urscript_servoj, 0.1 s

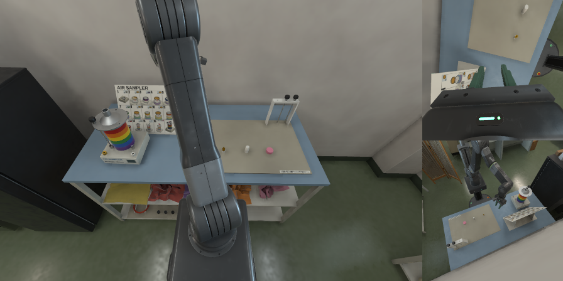R joints -22 39 74 -16 68 99, 614 93 1090, 8 -24 -97, -95 -32 0, 38. Torso joints 533. Base. Head 1 49. Camera -90 2 1571, 65 1 -76, 2 -100 0
servoj([-0.3794, 0.6821, 1.2921, -0.2712, 1.1946, 1.7300])
rq_move(167)
set_torso([0.533])
set_base([0.000, 0.000, 0.0000])
set_head([0.0179, 0.8593])

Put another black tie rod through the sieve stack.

servoj([-0.2907, 0.6877, 1.3128, -0.3086, 1.1322, 1.5984])
set_head([0.0159, 0.8593])
